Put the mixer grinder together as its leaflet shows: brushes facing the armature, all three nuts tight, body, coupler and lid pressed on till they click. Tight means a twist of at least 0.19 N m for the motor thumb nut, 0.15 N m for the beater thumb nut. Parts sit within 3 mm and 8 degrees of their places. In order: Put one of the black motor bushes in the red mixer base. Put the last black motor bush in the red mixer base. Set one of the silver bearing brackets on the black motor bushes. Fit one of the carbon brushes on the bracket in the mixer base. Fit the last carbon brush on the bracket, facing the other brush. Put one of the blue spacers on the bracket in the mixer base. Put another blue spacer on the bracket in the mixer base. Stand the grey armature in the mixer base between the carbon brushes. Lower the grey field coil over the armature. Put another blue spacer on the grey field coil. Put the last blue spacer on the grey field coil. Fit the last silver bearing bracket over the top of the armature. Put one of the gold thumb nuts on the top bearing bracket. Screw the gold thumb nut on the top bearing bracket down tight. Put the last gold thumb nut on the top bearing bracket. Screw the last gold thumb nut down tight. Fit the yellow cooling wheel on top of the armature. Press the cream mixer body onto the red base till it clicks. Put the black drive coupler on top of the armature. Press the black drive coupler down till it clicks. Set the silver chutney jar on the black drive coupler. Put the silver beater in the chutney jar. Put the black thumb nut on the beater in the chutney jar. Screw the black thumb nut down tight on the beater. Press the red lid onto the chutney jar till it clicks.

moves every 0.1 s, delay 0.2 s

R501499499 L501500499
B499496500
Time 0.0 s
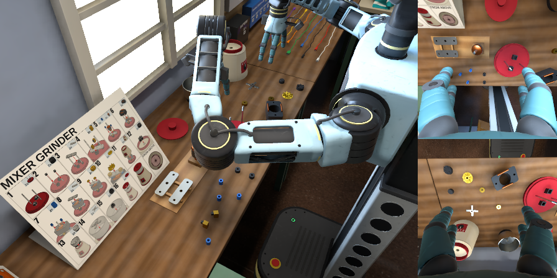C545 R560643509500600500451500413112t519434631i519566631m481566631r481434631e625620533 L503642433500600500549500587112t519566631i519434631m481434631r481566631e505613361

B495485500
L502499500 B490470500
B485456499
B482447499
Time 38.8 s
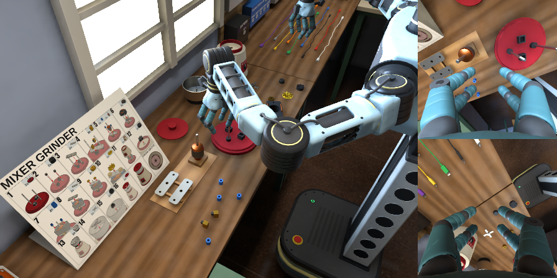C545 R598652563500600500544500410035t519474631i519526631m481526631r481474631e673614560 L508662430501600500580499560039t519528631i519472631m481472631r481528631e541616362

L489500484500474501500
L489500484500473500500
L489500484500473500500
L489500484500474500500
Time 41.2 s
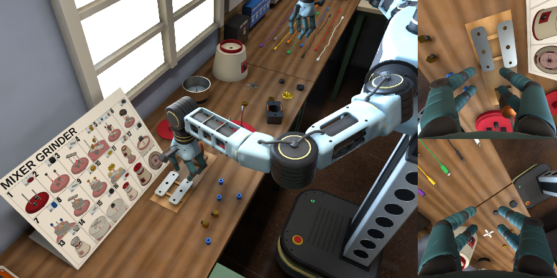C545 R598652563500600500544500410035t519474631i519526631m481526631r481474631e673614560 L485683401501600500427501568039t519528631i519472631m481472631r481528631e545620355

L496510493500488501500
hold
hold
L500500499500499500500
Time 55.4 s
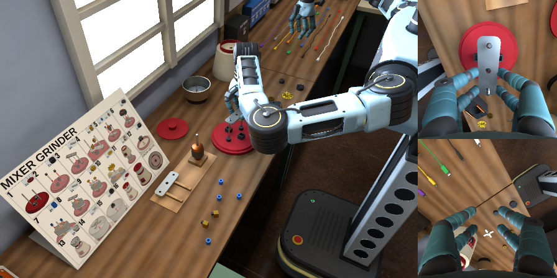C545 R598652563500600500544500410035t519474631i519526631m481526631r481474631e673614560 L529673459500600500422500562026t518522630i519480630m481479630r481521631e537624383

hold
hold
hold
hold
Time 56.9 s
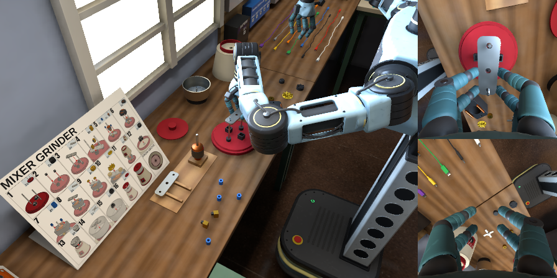C545 R598652563500600500544500410035t519474631i519526631m481526631r481474631e673614560 L529673459500600500422500562026t518522630i519480630m481480630r481521631e537624383

hold
hold
hold
hold
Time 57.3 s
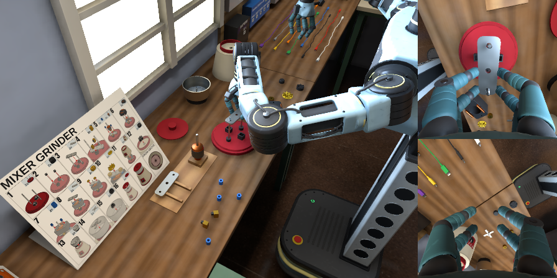C545 R598652563500600500544500410035t519474631i519526631m481526631r481474631e673614560 L529673459500600500422500563026t518522630i519480630m481480630r481521631e537624383

L501499498
L501498498
L501497498
L500497499
L499499499
L500502499
L500505499
L500506499
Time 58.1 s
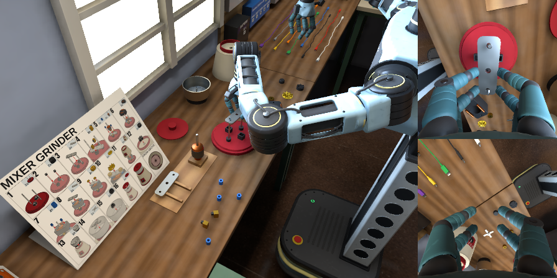C545 R598652563500600500544500410035t519474631i519526631m481526631r481474631e673614560 L529672459500600500422501562026t518522630i519480630m481479630r481521631e537624383

L500506499
hold
hold
L500499499
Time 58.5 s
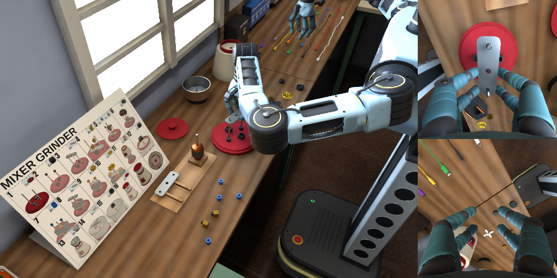C545 R598652563500600500544500410035t519474631i519526631m481526631r481474631e673614560 L529674459500600500422500562025t518522630i519480630m481479630r481521631e537624383

hold
hold
hold
Lt500484495i499527488
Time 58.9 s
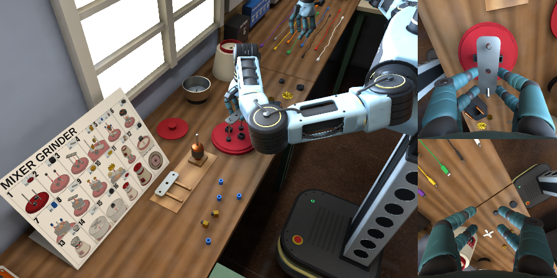C545 R598652563500600500544500410035t519474631i519526631m481526631r481474631e673614560 L529674459500600499422500562025t518522630i519480630m481479630r481521631e537624383

hold
L501500499
L501499499
L501497499
L501494499
L500491499
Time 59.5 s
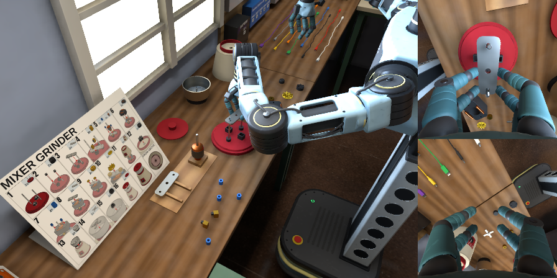C545 R598652563500600500544500410035t519474631i519526631m481526631r481474631e673614560 L529673459500600499422500562026t518522630i519480630m481480630r481521631e537624383

L500487499
L500485499
L500484499
L501484499
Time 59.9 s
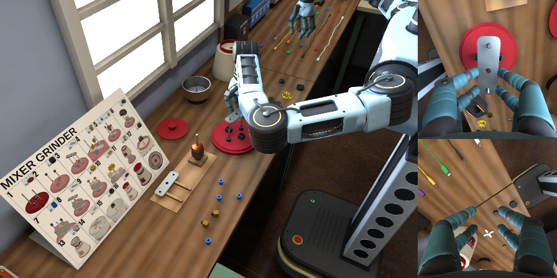C545 R598652563500600500544500410035t519474631i519526631m481526631r481474631e673614560 L529671459500600500422500562026t518522631i519480630m481480630r481521631e537623383

L501486499
L501488499
L500491499
L500494499
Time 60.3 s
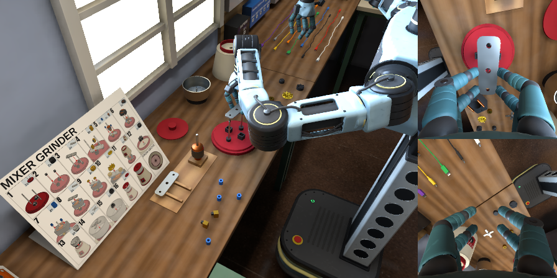C545 R598652563500600500544500410035t519474631i519526631m481526631r481474631e673614560 L529666459500600500422500562026t518522631i519480630m481480630r481521631e536622383

hold
L501498499
hold
hold
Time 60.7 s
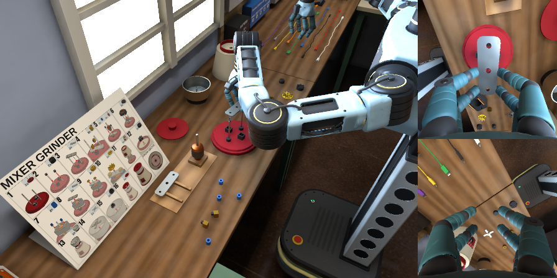C545 R598652563500600500544500410035t519474631i519526631m481526631r481474631e673614560 L529664459500600500422500562026t518522631i519480630m481480630r481521631e536621383

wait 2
L500501499
L500502499
L500504499
L501506499
L501507499
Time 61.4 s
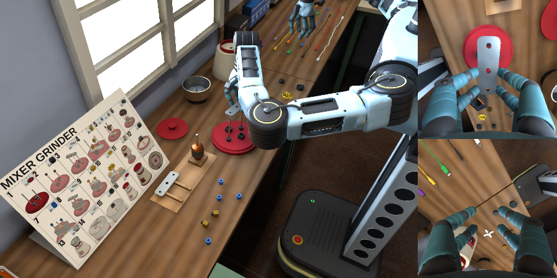C545 R598652563500600500544500410035t519474631i519526631m481526631r481474631e673614560 L529664459500600500422500562026t518522631i519480630m481480630r481521631e536621383

L501507499
L500506499
L500506499
L500507499
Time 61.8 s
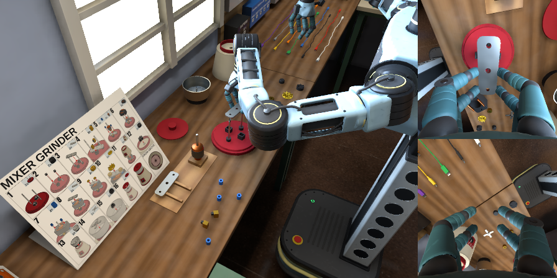C545 R598652563500600500544500410035t519474631i519526631m481526631r481474631e673614560 L529667459500600500422500562026t518522631i519480630m481480630r481521631e536622383

L501507499
L501507499501500501500
L501507499
L501506498
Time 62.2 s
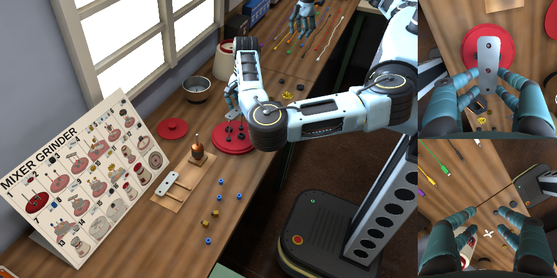C545 R598652563500600500544500410035t519474631i519526631m481526631r481474631e673614560 L529669459500600500422500562026t518522631i519480630m481480630r481521631e536622383

L500506498
L500506499
L500507499
L501507499
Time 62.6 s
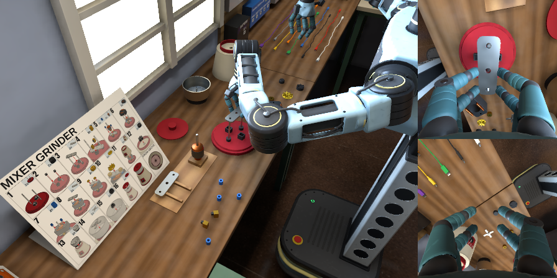C545 R598652563500600500544500410035t519474631i519526631m481526631r481474631e673614560 L529671459500600500422499562026t518522631i519480630m481480630r481521631e537623383

L501506499
L501505499
L501499499
hold
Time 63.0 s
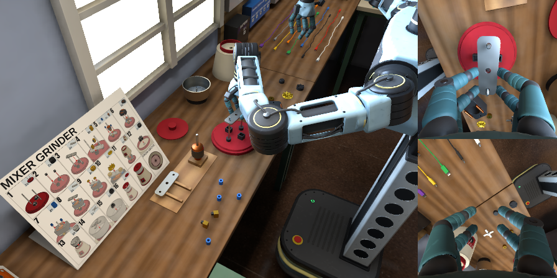C545 R598652563500600500544500410035t519474631i519526631m481526631r481474631e673614560 L529673459499600501422499562026t518522631i519480630m481480630r481521631e537624383

hold
hold
hold
hold
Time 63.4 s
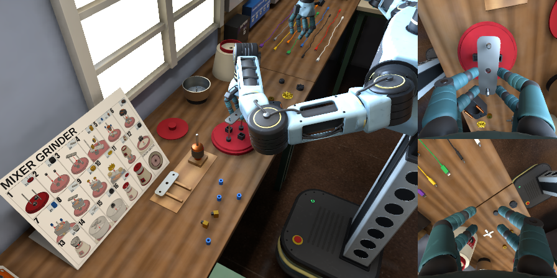C545 R598652563500600500544500410035t519474631i519526631m481526631r481474631e673614560 L529673459500600500422499562026t518522631i519480630m481480630r481521631e537624383

hold
L500498499
L500497499
hold
L500499498
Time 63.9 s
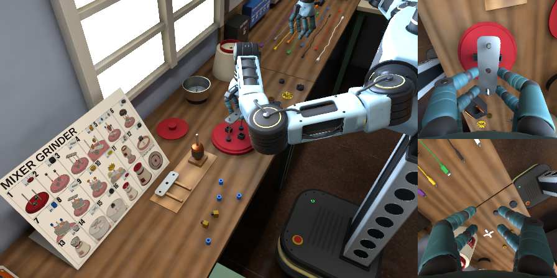C545 R598652563500600500544500410035t519474631i519526631m481526631r481474631e673614560 L529673459499600500422499562026t518522631i519480630m481480630r481521631e537624383

L500502498
L500504498
L501505499
L501505499
